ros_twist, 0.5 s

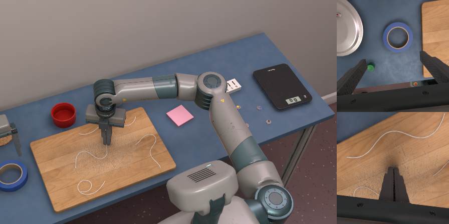R 625 34 30, 0 0 -100, -55 -84 0, 1. L 600 404 170, 0 0 -100, 0 -100 0, 128. Camera -355 383 1463, 55 -33 -77, -44 -89 7

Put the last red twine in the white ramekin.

right_twist: {linear: {x: -0.011, y: -0.011, z: 0.012}, angular: {x: 0.00, y: 0.00, z: -0.24}}
right_gripper: {position: 0.003}
left_twist: {linear: {x: 0.000, y: 0.000, z: 0.000}, angular: {x: 0.00, y: 0.00, z: 0.00}}
left_gripper: {position: 0.128}
